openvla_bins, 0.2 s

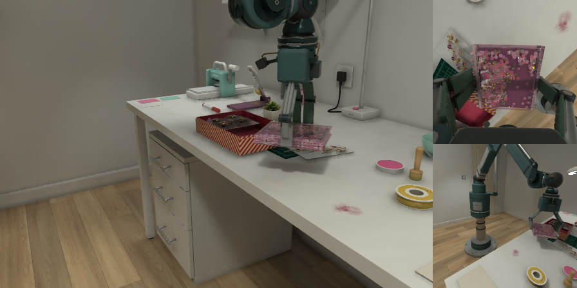R 193 -26 929, 4 94 35, -41 33 -85, 151. Camera 379, -2 -94 -33

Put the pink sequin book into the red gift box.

124 125 138 126 100 119 217
